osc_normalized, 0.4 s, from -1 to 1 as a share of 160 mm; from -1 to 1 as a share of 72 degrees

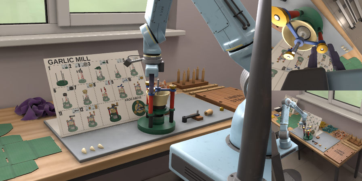R 462 84 948, 0 0 -100, -82 57 0, 27. Base. Camera -412 693 1252, 81 -50 -29, -52 -85 1

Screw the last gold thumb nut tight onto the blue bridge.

[0.002, -0.004, 0.006, 0.002, 0.001, -0.029, -0.15, 0.000, 0.000, 0.000]
